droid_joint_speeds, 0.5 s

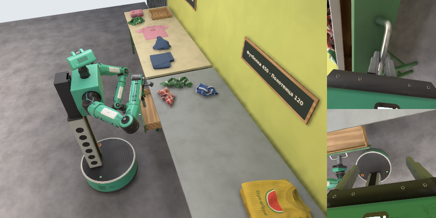R joints 103 55 -80 127 104 -100 74, 446 -223 1139, 8 0 -100, 0 -100 0, 110. L joints 52 34 -129 120 -26 -96 33, 387 150 717, 85 -1 -52, -52 -1 -85, 12. Torso joints 650. Base. Camera 345 -1603 2297, 13 73 -68, 97 -23 -6

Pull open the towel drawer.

[0.00, 0.00, 0.00, 0.00, 0.00, 0.00, 0.00, 0.00, -0.13, -0.01, -0.04, 0.06, -0.12, -0.15, -0.02, 1.00, 0.000, 0.000, 0.000, 0.000]
